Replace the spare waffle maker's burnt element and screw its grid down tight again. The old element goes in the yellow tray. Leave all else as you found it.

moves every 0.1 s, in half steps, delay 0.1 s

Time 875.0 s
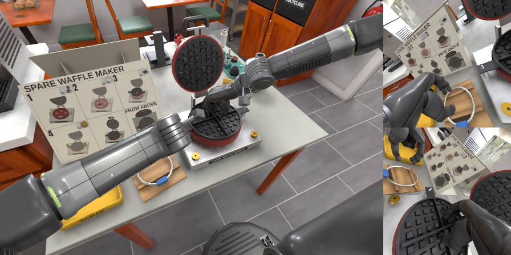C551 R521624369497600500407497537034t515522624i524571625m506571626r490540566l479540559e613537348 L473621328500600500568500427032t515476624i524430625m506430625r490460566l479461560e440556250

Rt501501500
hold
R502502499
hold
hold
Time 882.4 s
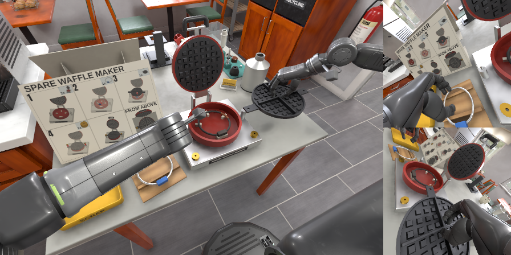C551 R585616388497600501407497538015t515533624i524564625m507562625r490543556l478542551e675564338 L473621328499600500568500427032t515476624i524430625m506430625r490460566l479461560e440557250

L537496516500508500500t500496499m500503499r500500499l500500499
L565494529500512500500t500499500m500502500
L583492538500514500500t500496499i499503499m500503499e535470580
L598488544500518500500t500501501i500501500m500499500e545466588
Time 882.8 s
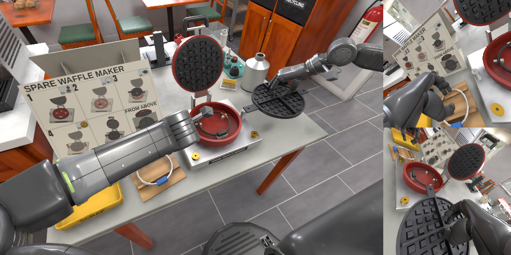C551 R585616388497600501407497538015t515533624i524564625m507562625r490543556l478542551e674564338 L480621331499600500565500424027t515474624i524431625m506432625r490460566l479461559e442555256

L603488548500520500500m500499500l500500501e553468590
L605490548501520498500i500499501e557478589
L605490548501520498500i500499500e561482584
L601490547501520498500e562490578
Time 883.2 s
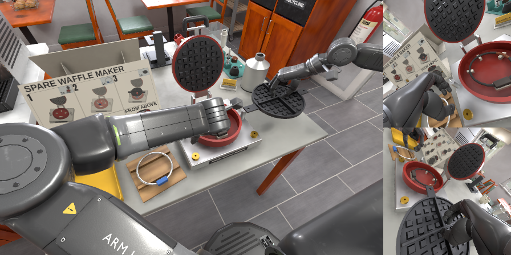C551 R585616388497600501407497538015t515533624i524564625m507562625r490543556l478542551e675564338 L500619341499600500555500416028t515475624i524432626m506432625r490460566l478461560e452548274

L601492547500520500500e565492575
L596508544501518498500e564506573
L585528539502516499500e557518567
L555552525e542530554
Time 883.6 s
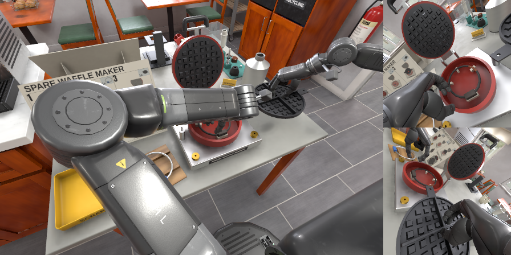C551 R585616388497600501407497538015t515533624i524564625m507562625r490543556l478542551e675564338 L520619351499600499543500410029t515475625i524432625m506431625r490460566l478461560e465547290

L528562512e525534540
L508556502e512532526
L501538498e504524516
L499520498500500500500e502514509
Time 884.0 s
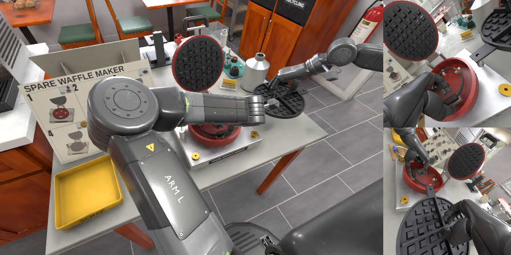C551 R585616388497600501407497538015t515533624i524564625m507562625r490543556l478542551e674564338 L528630355500600500540500408029t515475625i524432625m506431625r490460566l478461560e471553298

Le503500503
hold
Rt504528488i499489496m498484492 L499498496
hold
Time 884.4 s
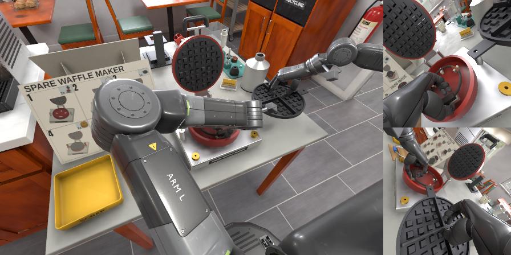C551 R585616388497600501407497538015t515533624i524564625m507562625r490543556l478542551e674564338 L528633355500600500540500408029t515475625i524432625m506431625r490460566l478461560e472554299

Lt500494500i500505500m500504500
hold
Lt500494500i500505500m500505500
Lt500495500i500505500m500505500
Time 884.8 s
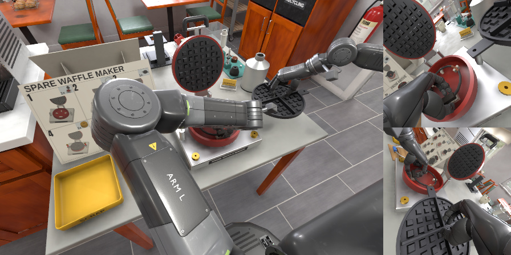C551 R585616388497600501407497538015t515533624i523564625m506562625r490543556l478542551e674564338 L528633355500600500540500408022t515471625i524435625m506434625r490460566l478461560e472554299

Lt500495500i500505500m500505500
Lt500495500i500505500m500505500
Lt500499500i500501500m500501500
Lt501493498i499503499m500502499l501500499
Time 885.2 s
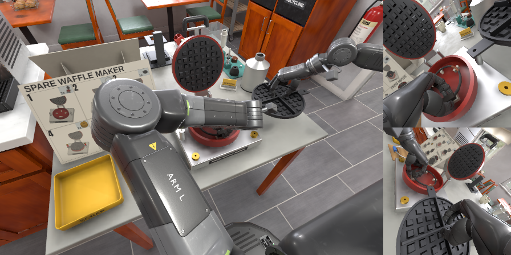C551 R585616388497600501407497538015t515533624i523564625m506562625r490543556l478542551e674564338 L528633355500600500540500408013t515467625i524439626m506439626r490460566l478461560e472554299

Lt501488496i499505498m500504498r500500497l501500497
Lt501484494i499507497m500506497
Lt501486495
Lt501485495i499509497m499508497r500500497l500500497
hold
Lr500500497
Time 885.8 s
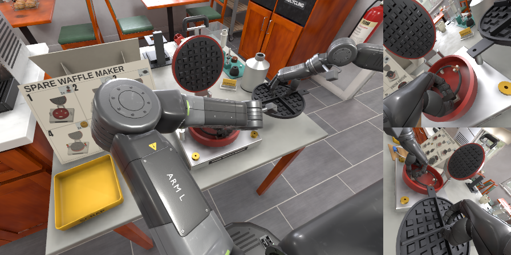C551 R585616388497600501407497538015t515533624i523564625m506562625r490543556l478542551e674564338 L528633355500600500540500408012t515465624i524439625m507439625r491460562l479461557e472554299

Li498508498r500500497l501499498
hold
Lm500507497r499499498l500499498
L497496497
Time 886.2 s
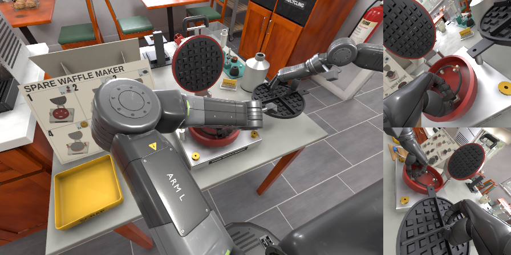C551 R585616388497600501407497538015t515533624i523564625m506562625r490543556l478542551e674564338 L528633355500600500540500408011t515466624i524440626m506439625r491460559l479460553e472554299

L495496495
Lr500499499l500499498
hold
hold
L497488497r500499499
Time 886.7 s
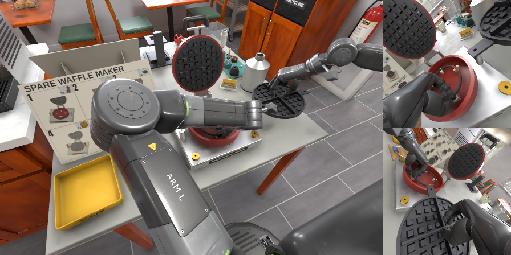C551 R585616388497600501407497538015t515533624i523564625m506562625r490543556l478542551e674564338 L528633355500600500539500408011t515466624i524440626m507439625r490459557l478459551e472554299

L499478498
L499468498
L499462496r499498499
L499450496
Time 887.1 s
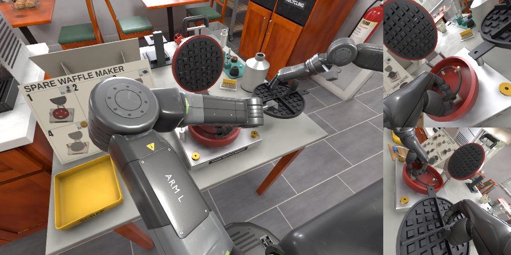C551 R585616388497600501407497538015t515533624i523564625m506562625r490543556l478542551e674564338 L528630355500600500540500408011t515465624i524439626m507439625r490458556l478458551e471552298

L499444498
L498444499
L499458498
L499474496
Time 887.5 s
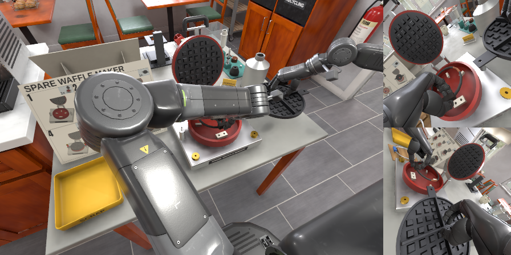C551 R585616388497600501407497538015t515533624i523564625m506562625r490543556l478542551e674564338 L528620355500600500540500408011t515465624i524439626m507439625r489457556l478458551e471548295

hold
L499496498
Rt503528489
hold
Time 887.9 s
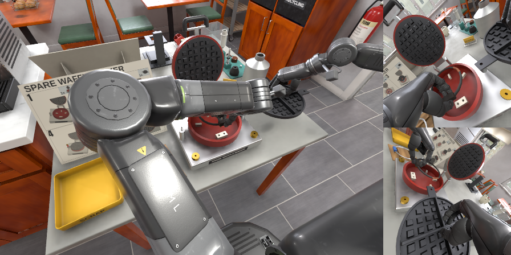C551 R585616388497600501407497538015t515533624i523564625m506562625r490543556l478542551e674564338 L528617355500600500540500408011t515465624i524439626m507439625r489457556l478458551e470547294

L492498492
L475498483502496501500e486494484
L452496471502492501500e467492467
L428496460500490500500e449496449
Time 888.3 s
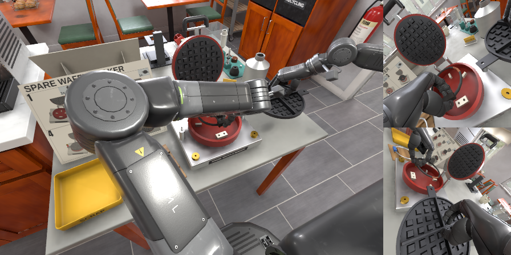C551 R585616388497600501407497538015t515533624i523564625m506562625r490543556l478542551e674564338 L526617354500600500540500408011t515465624i524439626m507439625r489457556l478458551e469547293

L409496451500486500500e438506438
L401498445500484500500e434508427
L399496444500484500500e436510419
L399496444500486500500e440512412
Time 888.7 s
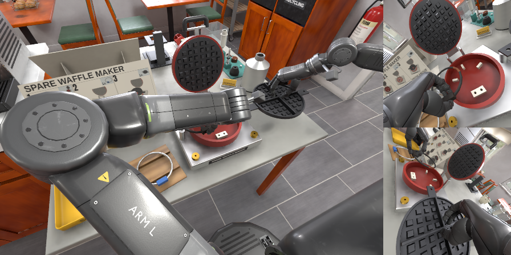C551 R585616388497600501407497538015t515533624i523564625m506562625r490543556l478542551e675564338 L509617345500600500548500412011t515465624i524439626m507439625r489457556l478458551e457547281

L399498444499484502500
L399498444499484502500t503486495i499509497m499508496
L399498444499484502500
L399498444500484500500e459534398
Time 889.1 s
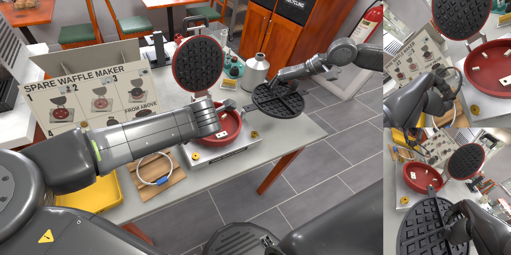C551 R585616388497600501407497538015t515533624i523564625m506562625r490543556l478542551e675564338 L489617335500600500557500418011t515465624i524439626m507439625r489457556l478458551e446551263

L399498444500484500500e467538398
L399498444500484500500e473544398
L399502444499484502500e480552404
L401506445499484502500e486554405
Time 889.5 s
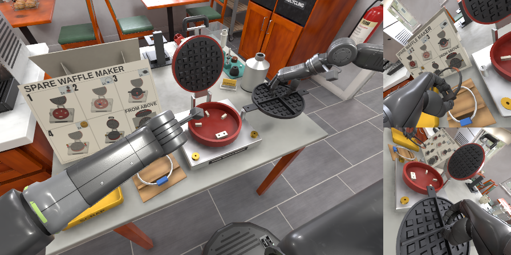C551 R585616388497600501407497538015t515533624i523564625m506562625r490543556l478542551e675564338 L469617324500600500566500425011t516465624i524440626m506439625r489457556l478458551e438559242

L401514445499484502500
L402522447500484500500
L404532448499484502500
L408540449499484502500
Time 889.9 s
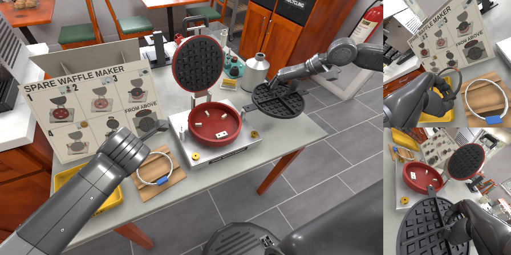C551 R585616388497600501407497538015t515533624i523564625m506562625r490543556l478542551e674564338 L450620314500600499574500432011t516466624i524440626m506439625r489457556l478458551e436571224

L412546450501484502500t501486496
L417550453502484501500
L430546461500486500500
L448536470499490502500
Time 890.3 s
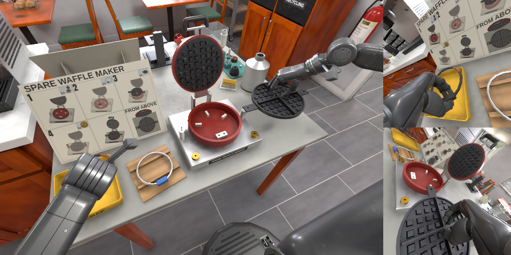C551 R585616388497600501407497538015t515533624i523564625m506562625r490543556l478542551e674564338 L432629304500600500581500441011t515466624i524440626m506439625r489457556l478458551e439582211

L468520481499494502500
L486506490
hold
hold
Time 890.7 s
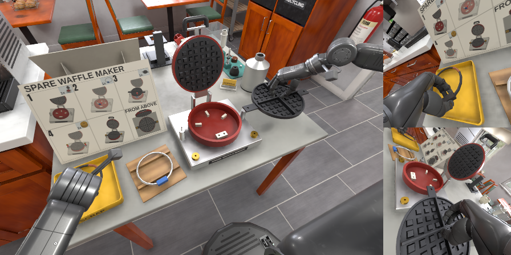C551 R585616388497600501407497538015t515533624i523564625m506562625r490543556l478542551e674564338 L424635300500600499583500445011t515466624i524440626m506439625r489457556l478458551e440585207

hold
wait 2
L502498501
hold
L502496499
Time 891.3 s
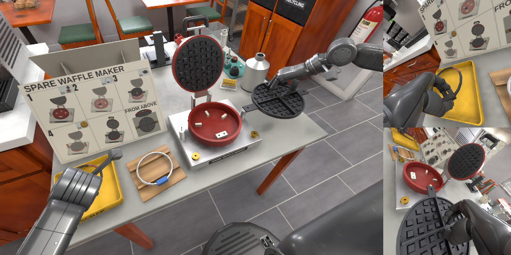C551 R585616388497600501407497538015t515533624i523564625m506562625r490543556l478542551e674564338 L424635300500600499583500445011t515466624i524440626m506439625r489457556l478458551e440585207

hold
hold
L501512496502500501500
L501528496504500499500
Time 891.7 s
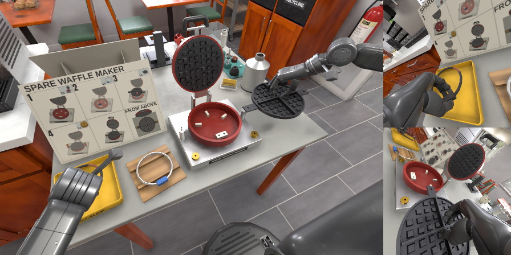C551 R585616388497600501407497538015t515533624i523564625m506562625r490543556l478542551e674564338 L424635300500600499583500445011t515466624i524440626m506439625r489457556l478458551e440585207

L501540496
L501540498
L501536498
L502526499
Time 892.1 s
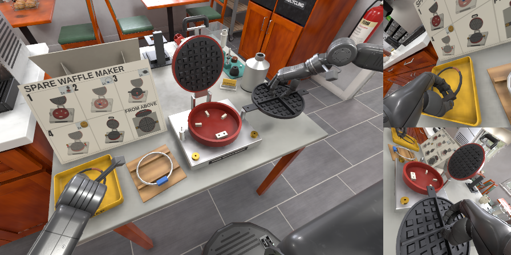C551 R585616388497600501407497538015t515533624i523564625m506562625r490543556l478542551e674564338 L424643300500600501583500445011t515466624i524440626m506439625r489457556l478458551e440585207

L502516499
L503512497
L501506498
hold
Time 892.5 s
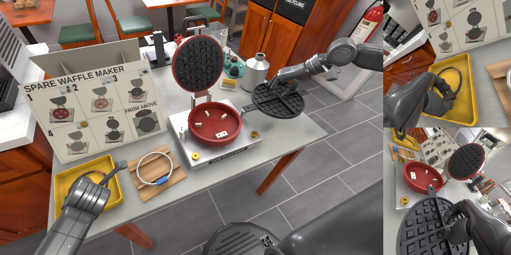C551 R585616388497600501407497538015t515533624i523564625m506562625r490543556l478542551e674564338 L424647300500600501583500445011t515466624i524440626m506439625r489457556l478458551e440585207

L501498498
hold
Rt502528488
hold
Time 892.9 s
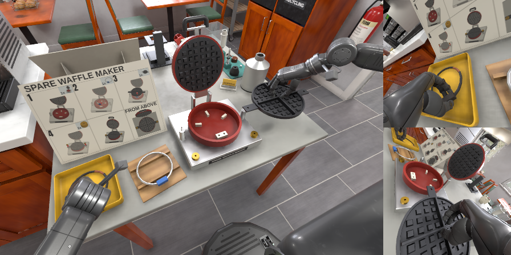C551 R585616388497600501407497538015t515533624i523564625m506562625r490543556l478542551e674564338 L424647300500600501583500445011t515466624i524440626m506439625r489457556l478458551e440585208

Lt501490497i498507498m500506498
Lt500496499i499502499m500502499
Lt500501500i500499500m500499500
Lt500501500i501499500m500499500
Lt500502500i500498500m500498500
Lt500502500i500498500m500498500
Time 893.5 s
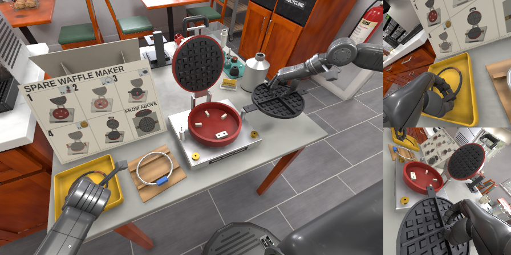C551 R585616388497600501407497538015t514533624i523564625m506562625r490543556l478542551e674564338 L424647300500600501583500445016t515468625i524437626m506437625r489457556l478458551e440585207

Lt500506500i500494500m500495500r500501501l500501501
Lt500509500i500492500m500492500
Lt500507500m500494500r500502506l501502505
Lr500501504l501501504
Lr500502507
